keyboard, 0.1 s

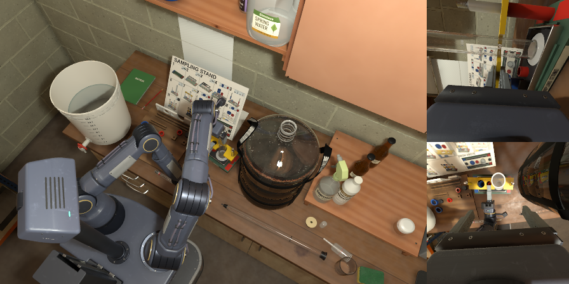R -33 1107 617, 9 99 14, 84 0 -55, 109. L -38 1351 691, 62 0 78, 0 100 0, 8. Base. Camera 1448, -2 89 46, 100 2 0

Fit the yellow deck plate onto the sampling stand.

L> z12
